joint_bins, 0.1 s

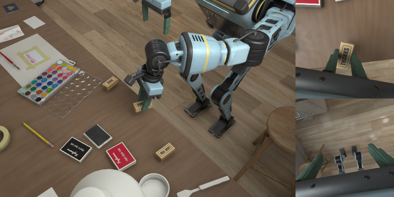R joints 152 17 -86 91 -67 100 -104, 497 -37 187, 0 0 -100, 0 -100 0, 110. L joints 138 19 -95 53 95 -81 15, 736 172 71, 21 -8 -97, -32 -95 1, 29. Torso joints 215. Camera 1155 692 820, -44 -52 -73, -76 65 0

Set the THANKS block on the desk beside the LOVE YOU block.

128 128 128 128 128 128 128 255 127 128 128 117 126 128 126 0 128
